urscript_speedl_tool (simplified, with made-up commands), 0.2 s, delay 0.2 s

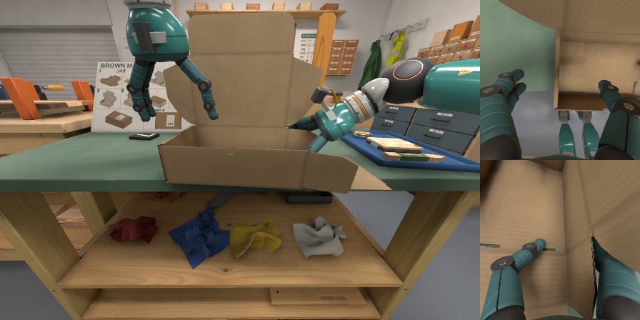R 113 133 374, -73 62 28, 7 -35 94, 45, tips 0 -31 145, 12 31 146, -12 32 147. L -122 41 324, 2 97 25, 100 0 -9, 116, tips 0 70 144, 12 -63 147, -12 -63 147. Base. Head 0 24. Camera 1012, 0 41 91, 100 0 0

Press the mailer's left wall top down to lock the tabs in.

right: speedl(in_tool([0.000, 0.000, 0.000, 0.00, 0.00, 0.00]), a=5)
right: rq_move(139)
right: set_thumb([0.000, 0.000, 0.000])
right: set_index([0.000, -0.001, 0.008])
right: set_middle([0.000, 0.000, 0.000])
left: speedl(in_tool([0.024, 0.151, 0.139, 0.07, 0.34, 0.03]), a=5)
left: rq_move(25)
left: set_thumb([0.000, -0.008, 0.002])
left: set_index([0.000, 0.000, 0.000])
left: set_middle([0.000, 0.000, 0.000])
set_base([0.000, 0.000, 0.00])
set_head([0.00, 0.00])
